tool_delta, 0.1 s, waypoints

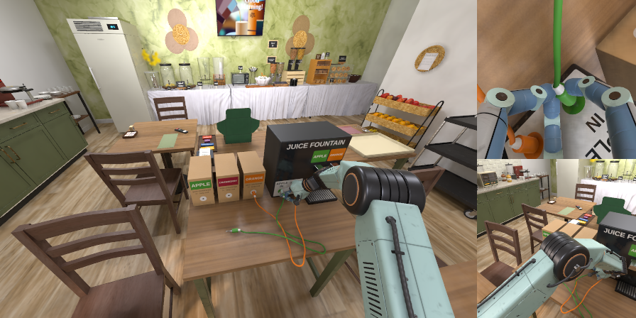R 247 644 597, -45 82 36, -41 -55 73, 7, tips 0 -9 143, 16 9 146, -7 -2 142. Base. Camera 1496, 0 56 83, 100 0 0

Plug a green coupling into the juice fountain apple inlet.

R497505503497504502518t500522485i464479469m529490476 B500500500
